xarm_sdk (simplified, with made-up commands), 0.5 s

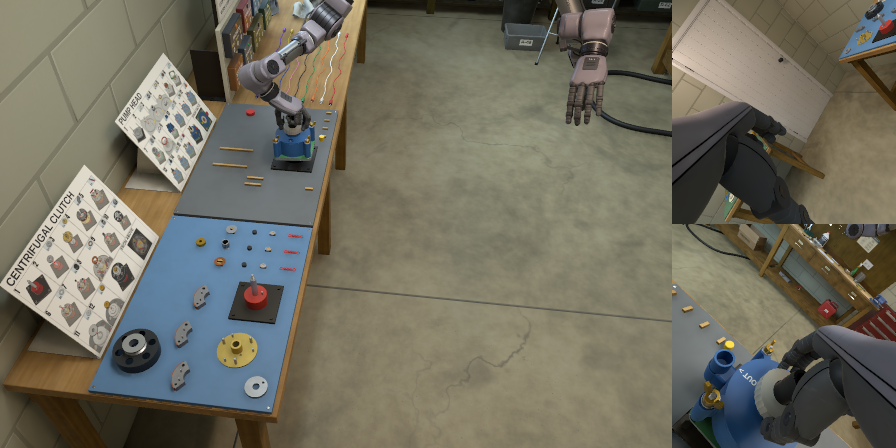R 431 -434 135, 1 2 -100, -34 94 1, 55, tips 15 12 124, 24 82 125, 5 82 125, -11 40 66, -27 38 59. L 522 387 407, 26 20 -94, -95 24 -21, 96, tips 15 12 123, 26 -105 124, 5 -106 125, -16 -106 122, -40 -102 103. Base. Camera 1867 171 1213, -68 -22 -70, -30 95 0
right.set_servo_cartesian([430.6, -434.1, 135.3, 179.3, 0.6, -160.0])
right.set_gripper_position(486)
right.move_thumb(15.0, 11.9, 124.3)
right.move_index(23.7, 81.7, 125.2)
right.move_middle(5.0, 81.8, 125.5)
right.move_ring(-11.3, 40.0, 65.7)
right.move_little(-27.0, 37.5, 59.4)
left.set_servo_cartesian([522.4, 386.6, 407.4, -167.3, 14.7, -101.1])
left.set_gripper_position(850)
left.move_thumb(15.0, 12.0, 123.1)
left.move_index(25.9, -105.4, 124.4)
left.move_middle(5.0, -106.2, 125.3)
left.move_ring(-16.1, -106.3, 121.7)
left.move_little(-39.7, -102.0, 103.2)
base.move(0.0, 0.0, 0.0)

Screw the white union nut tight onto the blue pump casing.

right.set_servo_cartesian([429.8, -435.3, 135.1, 179.8, 0.8, -176.6])
right.set_gripper_position(327)
right.move_thumb(17.0, 40.6, 119.2)
right.move_index(22.6, 67.0, 123.3)
right.move_middle(5.0, 66.2, 121.3)
right.move_ring(-11.4, 40.1, 60.4)
right.move_little(-27.1, 37.5, 54.4)
left.set_servo_cartesian([522.3, 386.5, 407.3, -167.3, 14.7, -101.1])
base.move(0.2, 0.0, 0.0)
